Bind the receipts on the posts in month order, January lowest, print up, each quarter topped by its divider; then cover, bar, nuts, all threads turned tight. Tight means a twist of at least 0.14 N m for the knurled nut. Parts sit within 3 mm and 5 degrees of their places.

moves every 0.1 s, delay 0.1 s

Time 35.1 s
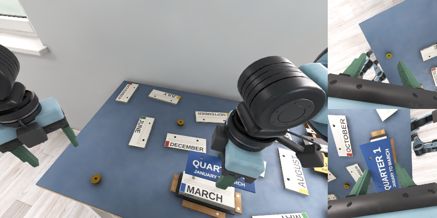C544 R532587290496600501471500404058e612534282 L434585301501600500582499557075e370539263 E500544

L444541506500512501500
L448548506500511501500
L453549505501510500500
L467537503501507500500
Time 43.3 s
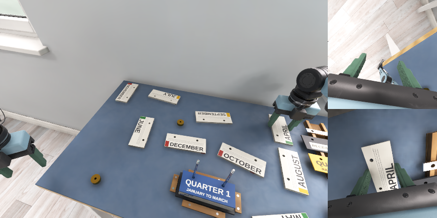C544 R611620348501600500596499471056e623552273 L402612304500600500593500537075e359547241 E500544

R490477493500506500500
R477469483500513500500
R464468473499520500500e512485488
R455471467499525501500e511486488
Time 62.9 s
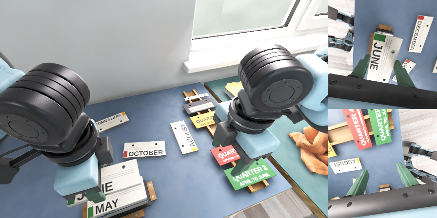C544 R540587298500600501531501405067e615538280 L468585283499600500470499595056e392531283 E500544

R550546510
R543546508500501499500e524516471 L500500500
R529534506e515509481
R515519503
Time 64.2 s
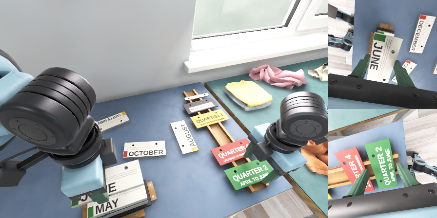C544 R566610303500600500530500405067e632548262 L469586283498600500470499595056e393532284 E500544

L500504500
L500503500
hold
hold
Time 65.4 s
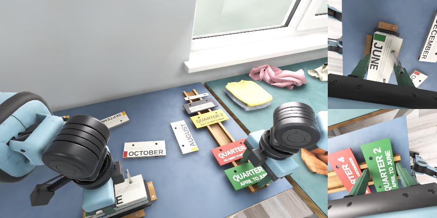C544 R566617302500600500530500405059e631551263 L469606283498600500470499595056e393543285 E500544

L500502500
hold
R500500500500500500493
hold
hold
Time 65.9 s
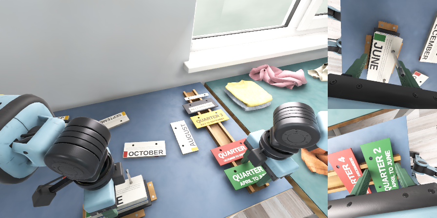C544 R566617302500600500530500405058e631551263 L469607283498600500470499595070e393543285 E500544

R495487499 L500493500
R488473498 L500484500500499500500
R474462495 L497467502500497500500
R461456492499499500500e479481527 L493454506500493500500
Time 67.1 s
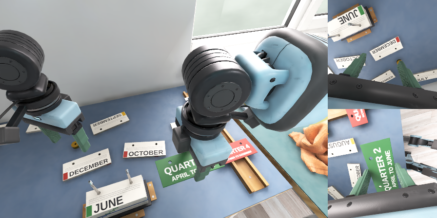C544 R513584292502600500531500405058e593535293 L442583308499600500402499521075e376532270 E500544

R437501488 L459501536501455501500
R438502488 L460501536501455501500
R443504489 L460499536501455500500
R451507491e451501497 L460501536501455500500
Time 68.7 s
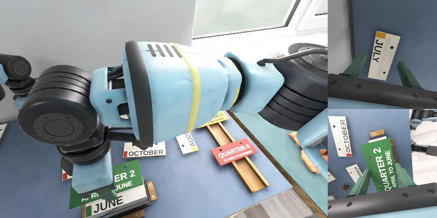C544 R473587285501600501531500405058e549534296 L391612353499600500521500402075e383547277 E500544

hold
R501502500
R501503500
R501504500
R500504500
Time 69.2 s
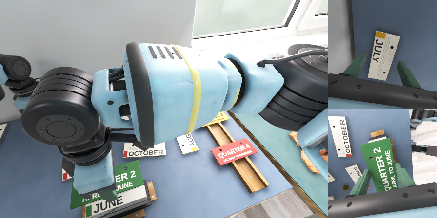C544 R473588285501600501531500405058e549534296 L391612353499600500520500402075e383547277 E500544

R500504500
R500504500
R500503500
hold
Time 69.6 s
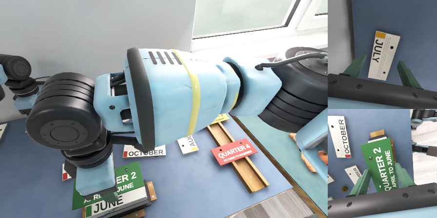C544 R473590285501600501531500405058e549536297 L391612353499600500520500402075e383547277 E500544

hold
R500506500 L501506500e501499500
R501515500 L501511500500500499500
R501527500 L500513500
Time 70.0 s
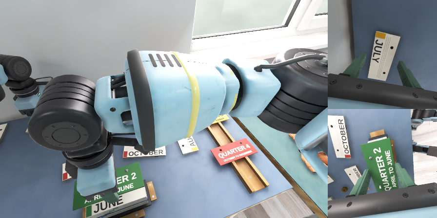C544 R473591285501600501531500405058e549536297 L392613353499600500520500402075e383546278 E500544

R500535500 L500513500
R500530500 L500509500
R500520501 L500505500500500500475
R500510500
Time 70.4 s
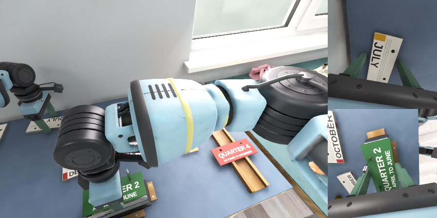C544 R474604285501600501531500405058e549544297 L392619353500600500520500402075e384549278 E500544

R500504500500500500514
R500502500
hold
hold
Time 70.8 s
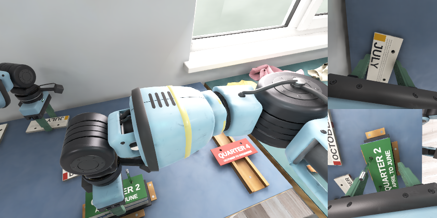C544 R473607285501600501531500405072e549546297 L392619353500600500520500402056e384549278 E500544

L500500500500500500493
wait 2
R503489504500497500500 L503493497500503500500
R508477510500492500503e510485502 L507484493501508500500
R519474522501482500500e522483503 L516468485501518500500
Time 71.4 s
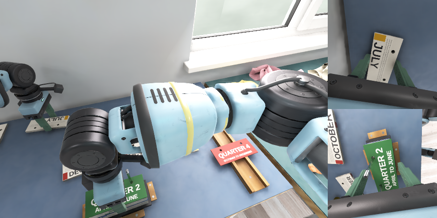C544 R474604286501600501535500406073e550545297 L393617352500600500517500401056e383548277 E500544

R529476535500472500500e533487503 L526456477500529500500
R536486544500466500500e536494502 L531451473499534500500
R538497548500463500500e539499500 L533453471499536500500
R538506548500462500500 L534456470499538500500
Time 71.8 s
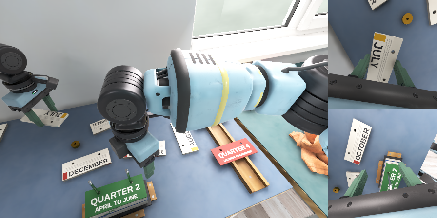C544 R487595302501600501571500430075e562539298 L404598342500600501474501404056e376540271 E500544

R538513548500462500500 L535459469499539500500
R537519546500463500500 L536472468499540500500e496489493
R536521545501464501500 L536486468499541499500e498491496
R535525544501465501500 L538495466499542500500
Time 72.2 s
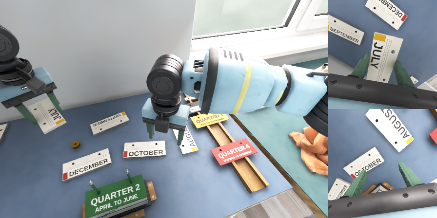C544 R504602323501600500598499479075e576543297 L419584328500600501423500436056e373534266 E500544

R534528542501467500500 L540498465499544500500
R527526533501473500500 L541500463499546500500
R516516519501483500500 L541500463499546500500e507498508
R507507509501492500500e501500500 L541500463500546500500e510496511
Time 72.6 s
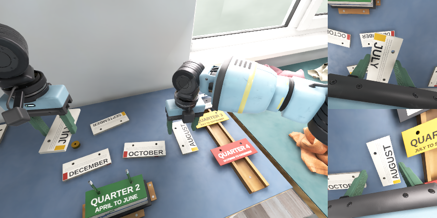C544 R517613339500600500597500523075e581550296 L436583312499600501400499498056e373533267 E500544

L541500463500546500500e513496514
L541500463499545500500e518496518
L542500463499545500500e522496521
L540500466499543500500e524496522
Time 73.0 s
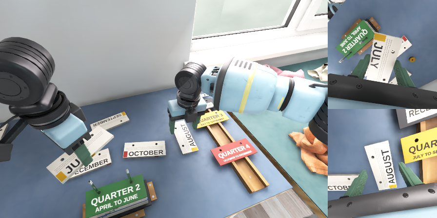C544 R518614340500600500596500527075e581549296 L455583296499600501423499564056e379531273 E500544

L535500469499539500500
L526503476499530500500
L515508486500518499500
L507508494500507499500
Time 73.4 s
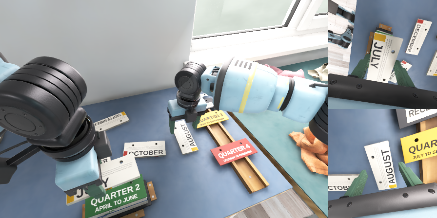C544 R518613340500600500596500527075e581549296 L468584284499600501465499594056e390530282 E500544

L502504498500502500500
hold
hold
L500501500
L500502501500500500500
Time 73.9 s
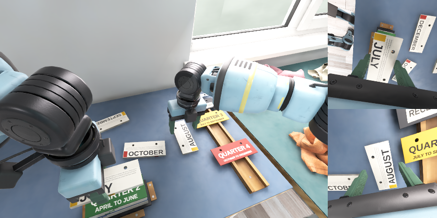C544 R518613340500600500596500527075e581549296 L469585283500600501469499595056e392531283 E500544

L500504501
L500504500
L500504500
L500505500
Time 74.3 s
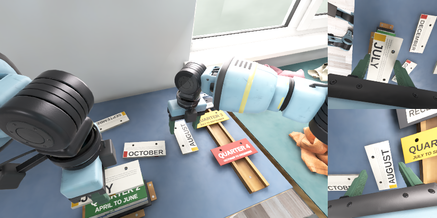C544 R518613340500600500596500527075e581549296 L469587283500600501469499595056e392532283 E500544

L500504500
hold
hold
R500505500500500499500 L500506500
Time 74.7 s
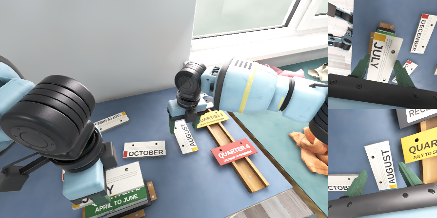C544 R518613340500600500596500527075e581549296 L469588283500600501469499595056e392533284 E500544

R499511499 L500515500
R499513499 L500526500
R500512500 L500533500e502517502
R500509500 L500528500e500513501
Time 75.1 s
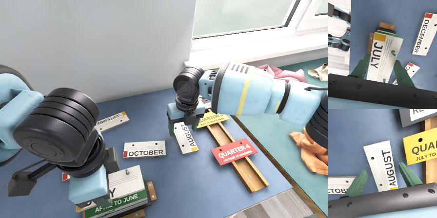C544 R518617340501600500596499527075e581551296 L469595283500600501469499595056e392537284 E500544

R500505500500500499475 L500518500
L500510500
L500505500500500500514
hold
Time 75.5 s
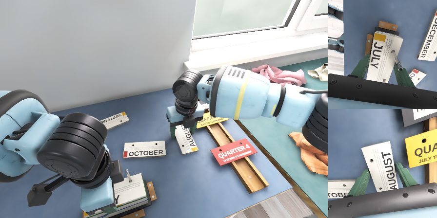C544 R518620340502600500596498527057e580553296 L469604283500600501469499595056e392542285 E500544

hold
R500500500500500500493
hold
hold
L498489505500497500500
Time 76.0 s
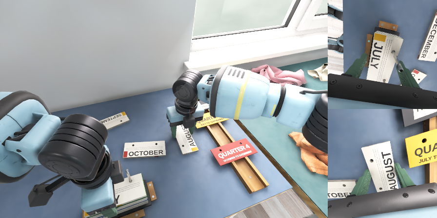C544 R518620340502600500596498527056e580553296 L469605283500600501469499595070e392543285 E500544

L496478513500490500500
L492477531500478500500
L488482547500466500505
L486487558500457500500e498492498
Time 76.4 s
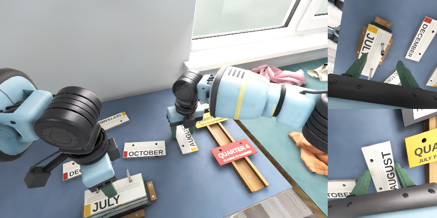C544 R518620340502600500596498527056e580553296 L467597293500600501447499585071e390539283 E500544

R499499500 L484492564500453500500e502494501
R496492496500503500500 L483498567501452500500e506498504
R492481489500508500500 L483503566501452500500e512501508
R482466478500518500500 L484506566501452500500e517504511
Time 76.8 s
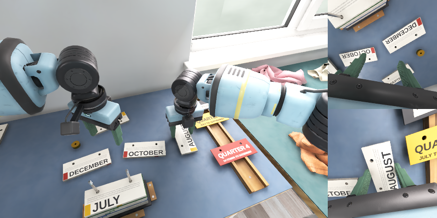C544 R517618339502600500597498523056e580552296 L460594322500600500404499529075e391537284 E500544

R473454466500526501500 L484508565501452500500e524506515
R469449460500531500500 L485509559501452500500e525507514
R467450458499533500500 L487509551501452500500e527506514
R464454455499536500500e478473502 L492510534501451500500e521504510
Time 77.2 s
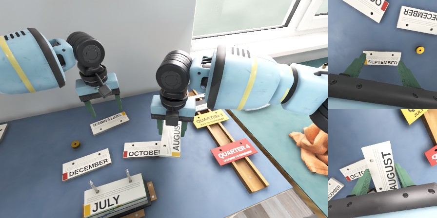C544 R505598324501600501598499483056e578543297 L453597349500600500410500456075e401539289 E500544

R463461453499537500500e472473501 L497509516501452501500
R462475451499538500500 L499509506501454501500
R462490451499538500500e467484499 L500511502501457500500e501505501
R462497453499538500500e464483498 L500512501501456500500e499505500
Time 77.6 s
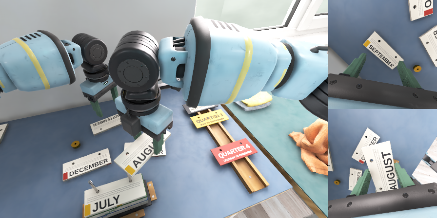C544 R489584303501600501574499433056e567533298 L451601356500600500461500408075e407541292 E500544

R464500455499536500500 L500515499500454500500e500506500
R473503465499528500500 L500519499500454500500e501509501
R485508480500517500500 L500522500500458500500e501510500
R493508492500508501500 L501519500500469500500e501508500
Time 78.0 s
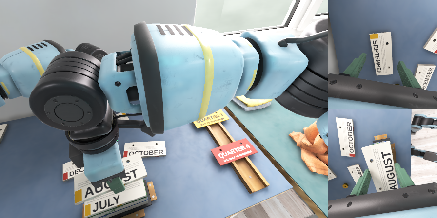C544 R476585286502600500536499407056e552527296 L451608355500600500528500404075e408543292 E500544

R498504498 L501511501501482500500
L500506500500492500500
hold
hold
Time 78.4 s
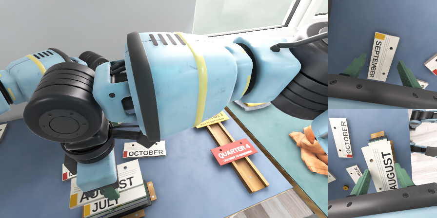C544 R474586285501600500532500405056e550528296 L451613356500600500551500414075e408546292 E500544

hold
R500501501
R500502501
R500503501
R500504500500500499500
R500505500
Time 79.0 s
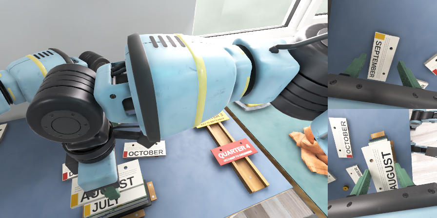C544 R474587285501600500532500405056e551528296 L451613356500600500551500414075e408546292 E500544

R499504500500500500500
R500503500
R500501500
hold
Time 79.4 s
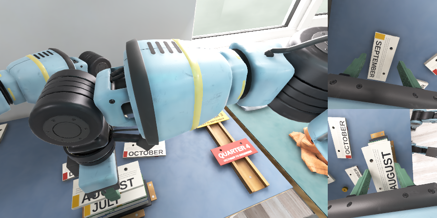C544 R474589285502600500532500405056e550529296 L451613356500600500551500414075e408546292 E500544

hold
R500506500 L499505500
R501513500 L498511499
R501523500 L499513499501500500500
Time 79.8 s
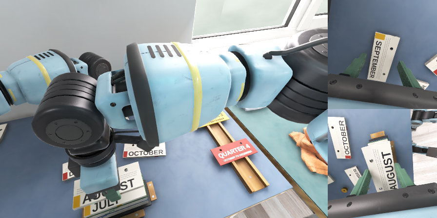C544 R474591285502600500532500405056e550530296 L451614356500600500551500414075e408547293 E500544

R500529501 L500511500
R500524500 L500508500
R500516500 L500505500500500500475
R500509500 L500502500
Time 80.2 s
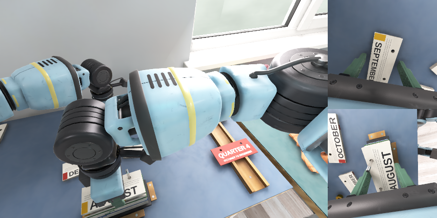C544 R475601285502600500532500405056e550536297 L451618355500600501551501414075e408549292 E500544

R500504500500500500514
R500501500
hold
hold
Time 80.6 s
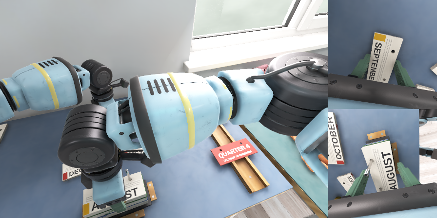C544 R475603285502600500532500405070e549538297 L451619355500600501551501414056e408549292 E500544

L500500500500500500493
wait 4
R504489504
R509479509e513487501
R521478521e526486502
R534481533500500500496e537489502 L500498499e500496500
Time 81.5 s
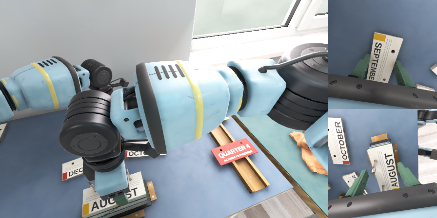C544 R477597288502600500532500405070e552534297 L451618355500600501551501414056e408549292 E500544

R542487542e543495501 L501486495500504500500
R546494546e545500499 L504473487500510500500
R547502545500499500500e543503497 L508467470499521500500
R545506545 L512462456499533500500
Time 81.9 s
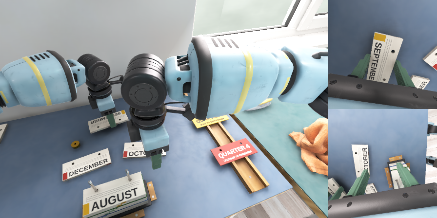C544 R496593307501600500532499405066e570533297 L452611351500600501540501409056e405546291 E500544

R545510545 L514464445499540500500
R547510547 L516464439499544500500
R548511547501500500500e526507494 L517465437499546500500e483481487
R547512546e521507494 L517466437499546500500e487480491
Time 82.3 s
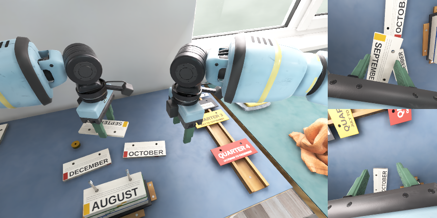C544 R517597327501600499533499406066e585536295 L458595326500600501479501402056e394538285 E500544

R546514546e514509496 L517471436499547500500e492485492
R546518547e508510498 L517477435499548500500e496489497
R544522544 L516486437499550500500e503494500
R539523539 L515493443499550501500e506496504
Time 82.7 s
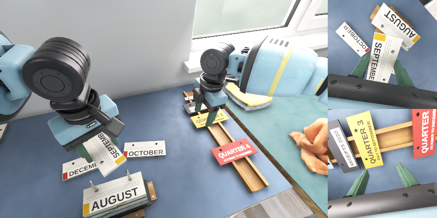C544 R538604348501600499533499406066e592540293 L465583298500600501420501440056e390531282 E500544

R526519526 L511499460499550500500e508501505
R513511514501499501500 L506500478499550500500e506503504
R504505506 L502500491499550500500e504506503
L501500498499549500500e501506502
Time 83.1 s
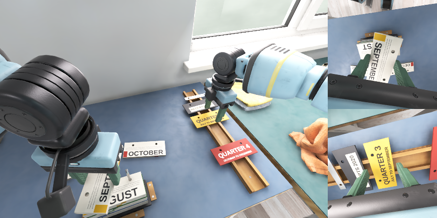C544 R548611357500600500534500406066e591545294 L469583283500600501401500513056e392530283 E500544

L500501500499549500500
L500501500500549500500
L500503500500546500500
R500500500 L500507500500541500500e501506501
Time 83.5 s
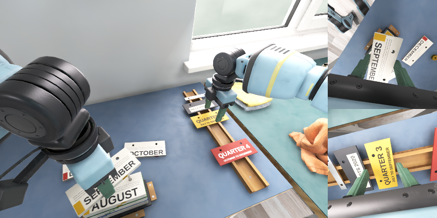C544 R548611358500600500534500406066e590545294 L469583283500600500436500577056e392534284 E500544

L501507500500529500500
L500505500500516500500
L500503500500507500500
hold
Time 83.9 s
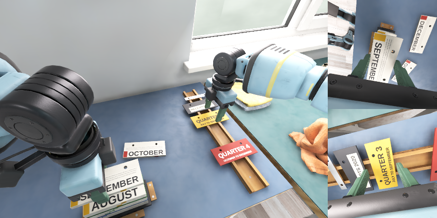C544 R548611358500600500534500406066e590545294 L469586283500600500469500595056e392536284 E500544

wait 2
L500500500
L500501500
L500503500
L500505500
L500505500
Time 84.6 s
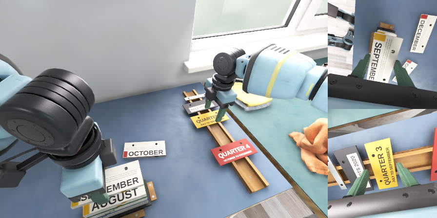C544 R548611358500600500534500406066e591545294 L469587283500600500470500595056e392537284 E500544

L500504500
L500502500
hold
hold
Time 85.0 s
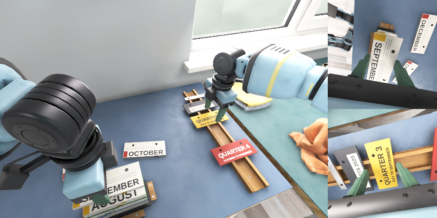C544 R548611358500600500534500406066e590545294 L469588283500600500470500595056e392538284 E500544

R499505499500500499500 L500505500
R498510498500500498500 L500511500
R499512498 L499519501
R500511499 L499524500
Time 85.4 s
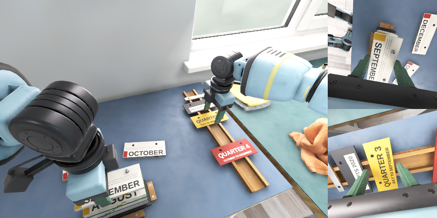C544 R547614357501600500534500406066e590546294 L469592283500600500470500595056e392539284 E500544

R500508500 L500521500
R500504500500500500486 L500514500
R500502500 L500508500
L500504500500500500514
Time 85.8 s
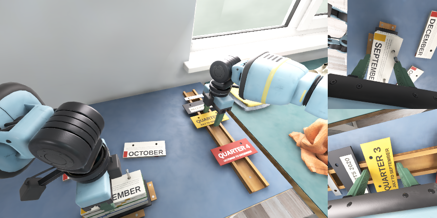C544 R547616357501600500534500406060e590548294 L469600283500600500470500595056e392545284 E500544

hold
hold
R500501500500500500493
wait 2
R496492496 L496490502
